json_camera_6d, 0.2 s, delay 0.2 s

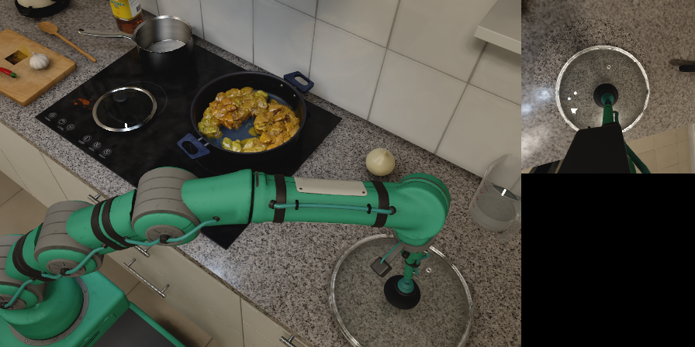R 300 232 972, 19 59 78, 79 39 -48, 0. Camera 974, 0 -60 -80
{"arm": {"position": [0.300, 0.232, 0.972], "rotation": [0.588, -0.706, 0.395, 0.787, 0.387, -0.480], "gripper": 0.000}}

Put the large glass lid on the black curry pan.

{"arm": {"position": [0.285, 0.178, 0.941], "rotation": [0.586, -0.711, 0.388, 0.785, 0.382, -0.487], "gripper": 0.000}}
